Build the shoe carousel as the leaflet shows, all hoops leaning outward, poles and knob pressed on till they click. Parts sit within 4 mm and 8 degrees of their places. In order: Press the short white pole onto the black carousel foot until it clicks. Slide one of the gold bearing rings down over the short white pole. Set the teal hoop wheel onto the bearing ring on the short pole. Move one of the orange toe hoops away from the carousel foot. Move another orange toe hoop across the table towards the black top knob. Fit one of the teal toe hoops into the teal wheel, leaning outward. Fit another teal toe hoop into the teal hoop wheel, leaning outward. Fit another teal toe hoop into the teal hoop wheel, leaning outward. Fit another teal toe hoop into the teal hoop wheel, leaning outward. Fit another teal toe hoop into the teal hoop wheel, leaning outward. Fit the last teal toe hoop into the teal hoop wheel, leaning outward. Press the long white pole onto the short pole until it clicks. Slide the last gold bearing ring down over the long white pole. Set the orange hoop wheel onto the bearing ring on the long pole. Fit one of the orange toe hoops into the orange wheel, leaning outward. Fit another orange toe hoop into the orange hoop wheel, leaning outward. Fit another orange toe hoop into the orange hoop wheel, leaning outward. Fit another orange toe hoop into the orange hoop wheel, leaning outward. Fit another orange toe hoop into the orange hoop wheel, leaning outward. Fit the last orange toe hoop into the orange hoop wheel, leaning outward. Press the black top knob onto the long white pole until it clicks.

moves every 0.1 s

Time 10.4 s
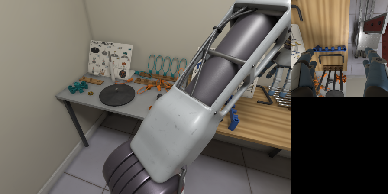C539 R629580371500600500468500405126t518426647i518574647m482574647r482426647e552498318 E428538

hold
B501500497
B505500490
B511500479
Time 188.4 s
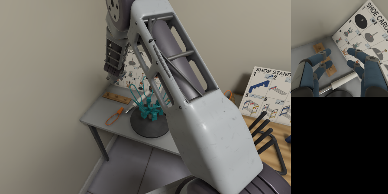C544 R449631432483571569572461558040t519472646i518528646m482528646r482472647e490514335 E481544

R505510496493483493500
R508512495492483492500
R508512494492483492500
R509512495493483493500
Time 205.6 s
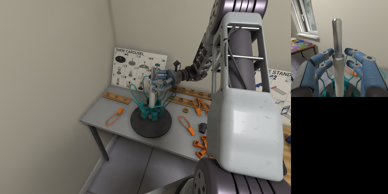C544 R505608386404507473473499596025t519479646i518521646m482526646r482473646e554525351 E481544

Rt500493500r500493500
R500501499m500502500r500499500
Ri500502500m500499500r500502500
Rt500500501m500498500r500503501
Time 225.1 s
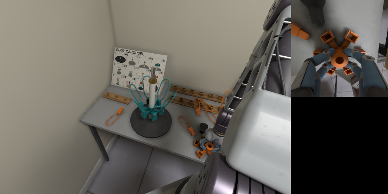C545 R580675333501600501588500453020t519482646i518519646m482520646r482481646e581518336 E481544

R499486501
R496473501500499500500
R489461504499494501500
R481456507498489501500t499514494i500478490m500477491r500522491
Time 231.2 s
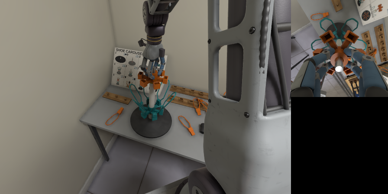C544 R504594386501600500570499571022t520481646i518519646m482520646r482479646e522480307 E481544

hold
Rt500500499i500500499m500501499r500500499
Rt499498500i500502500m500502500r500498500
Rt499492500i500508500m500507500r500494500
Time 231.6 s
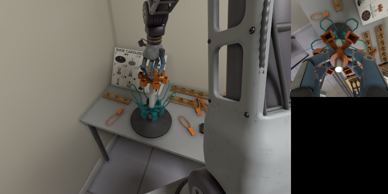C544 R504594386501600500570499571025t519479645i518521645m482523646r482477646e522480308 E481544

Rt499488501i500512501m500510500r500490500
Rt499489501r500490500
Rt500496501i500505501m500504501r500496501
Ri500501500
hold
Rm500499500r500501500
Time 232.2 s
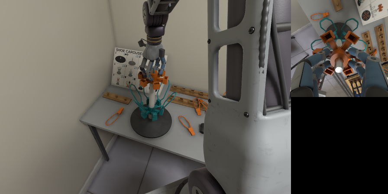C544 R504594386501600500570499571046t519469647i518531646m482532647r482468647e522480308 E481544

hold
hold
R500484500
R499467500500499500500t500502500i500499500m500498500r500502500
R492458498501496498500t500505500i500496500m500495500r500505500
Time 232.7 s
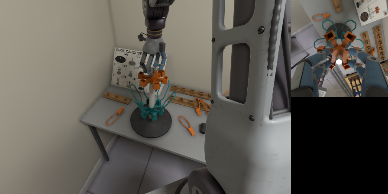C544 R504586386501600501570499572044t519470647i518530646m482530647r482470647e523479305 E481544

R484463497503492496500t500505500m500495500r500505500
R474474494504487493500t500501500i500499500m500499500r500501500
R468487493504484492500t500511497i500485496m500484495r500516495
R463498494504482491500t500501500i500499500m500499500r500501500
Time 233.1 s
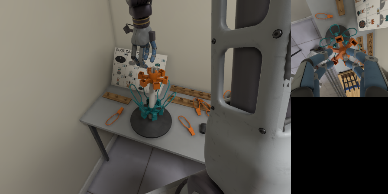C545 R493577383510599507554489583026t519479645i518521645m482520645r482480645e519476298 E481544

R463504494503482491500t500504499i500495499m500494499r500506499
R463511495502482490500t500496501i500505502m500506502r500494502
R464516497502483490500t500497501
R465521498502483489500
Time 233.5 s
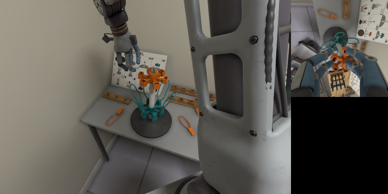C544 R479581382522597514530480593033t519475646i518525646m482524647r482476646e510479299 E481544

R467525499501483489500
R469530500501483488500
R472533501501484488500
R473537502501484488500
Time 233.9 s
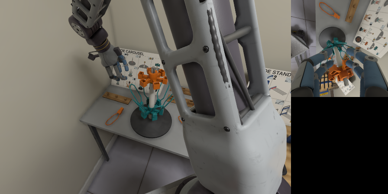C544 R467594382534592522504476597034t519475647i518525647m482525647r482475647e498485305 E481544

R476540503500484488500
R478543503500485487500
R481544504501485487500
R482546504501484487500
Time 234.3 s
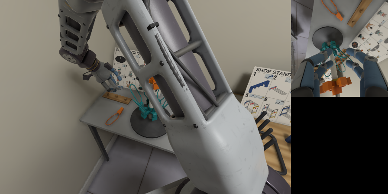C545 R459609384543585529481477595034t519475647i518525647m482525647r482475647e483497311 E481544

R483547505501484488500
R485549505501484487500
R487550505501484487500
R487551505501484488500
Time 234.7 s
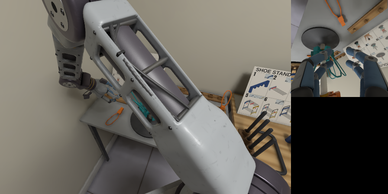C545 R452631387551575542454483587034t519475647i518525647m482525647r482475647e470512317 E481544

R488553505500484488500
R489554505500484488500
R490555505501483489500
R491554505501483490500
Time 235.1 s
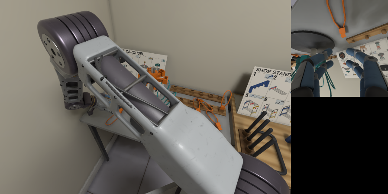C544 R448653389552566554433492574034t519475647i518525647m482525647r482475647e459531320 E481544

R491552504501483490500
R492544503500486492500
R495533502500490495500
R498518502500494498500
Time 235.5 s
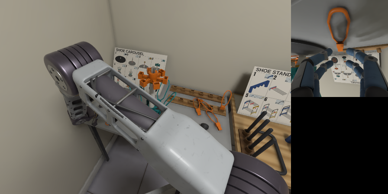C545 R445668391549561562422499562034t519475647i518525647m482525647r482475647e452547322 E481544

hold
hold
hold
hold
R505506507501500499500
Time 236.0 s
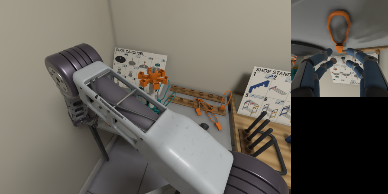C544 R445670391547561564420500560034t519475647i518525647m482525647r482475647e452549322 E481544

R509512515
R513516519501500499500
R512513517
R510512513
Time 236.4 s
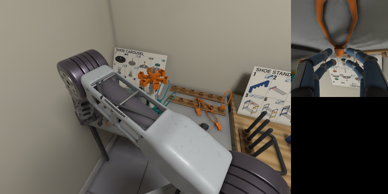C545 R450675398548559564420500560034t519475647i518525647m482525647r482475647e454554327 E481544

R507509510500500500500
R504506505
hold
hold
Rt500502500i500498500m500498500r500502500
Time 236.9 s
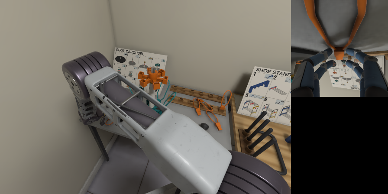C544 R452677400548559564420500560034t519475647i518525647m482525647r482475647e455557329 E481544

Rt500505500i500495500m500495500r500505500
Rt500505500m500495500
Rt500505500i500495500m500495500r500505500
Rt500505500i500495500m500495500r500505500
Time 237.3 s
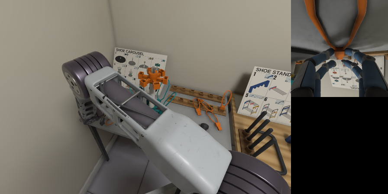C544 R452677400548559564420500560024t519480647i518521647m482519647r482480647e455557329 E481544

Rt500503500i500498500m500495500r500505500
Rt500500499i500500499m500495500r500505500
Rt500500499i500500499m500495500r500505500
Rm500495500r500505500
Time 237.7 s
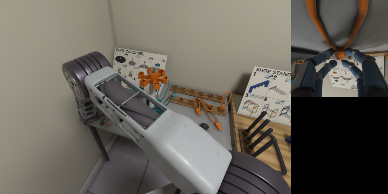C544 R452677400548559564420500560024t519481647i518521646m482513647r482486647e455557329 E481544

Rm500495500r500505500
Rm500495500r500505500
Rm500494500r500505500
Rm500494500r500505500
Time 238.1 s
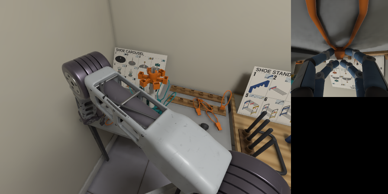C544 R452677400548559564420500560024t519481646i518521646m482507647r482492647e455557329 E481544

Rt500503499i500495499m500495498r500505498
Rt500512496i500483494m500484491r500516492
Rt500520491i500472487m500474483r500526483
Rt500522490i500469485m500471481r500529481
Rt500522490i500469485
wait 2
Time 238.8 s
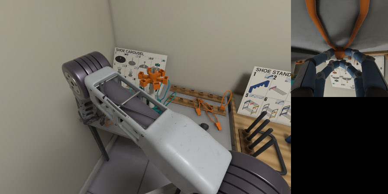C544 R452677400548559564420500560019t519483646i518519646m482504645r482495645e455557329 E481544

R500486501
R500471500500500501500
R500459498499499506500
R501458496497499512500
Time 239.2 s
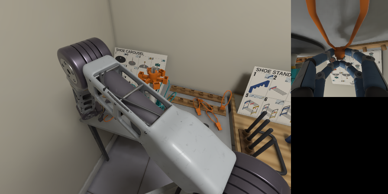C545 R451666399544562564419496559019t519483646i518519646m482504645r482495645e457547327 E481544

R502455495496499516500
R502456493495499519500
R503456491495499520500
R505456492495500520500
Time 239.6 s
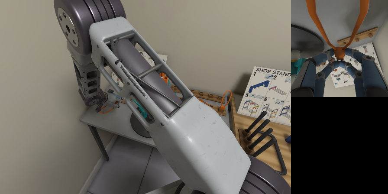C545 R452648396525576561422478559019t519483646i518519646m482504645r482495645e468522324 E481544

R506457492495500519500
R507457492495501519500
R508457492496501520500
R509457492496502520500
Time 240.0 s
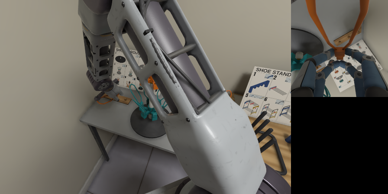C544 R454633394506582557430463561019t519483646i518519646m482504645r482495645e483502318 E481544

R511457492496502520500
R511457493495502519500
R513456493495503519500
R514456492496503520500
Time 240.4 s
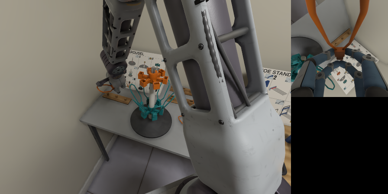C545 R458612390482584551446448566019t519483646i518519646m482504645r482495645e499487309 E481544

R518456491496503520500
R521458491495503519500
R523458492495504519500
R526458492495504519500
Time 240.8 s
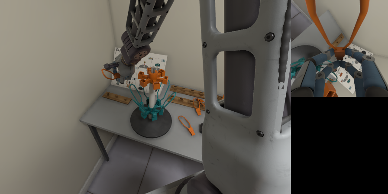C545 R465597387464580548462441571019t519483646i518519646m482504645r482495645e515477298 E481544

R530458492494505519500
R534460492494505519500
R539463492493506518500
R543467493493507517500
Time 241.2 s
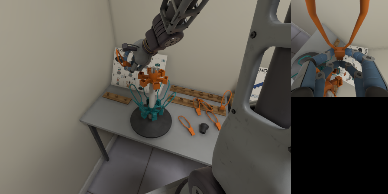C545 R478580383447572545484439578019t519483646i518519646m482504645r482495645e527471286 E481544

R546473494492507516500
R547481496490508516500
R547489497489508515500
R546497497488507514500
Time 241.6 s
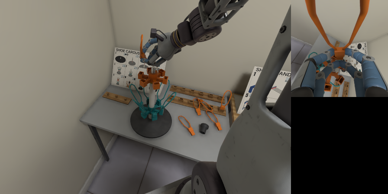C544 R497571381437564543506449586019t519483646i518519646m482504645r482495645e534470281 E481544

R543505498487506514500
R540511500486506513500
R535516500486505513500
R530519500486504513500
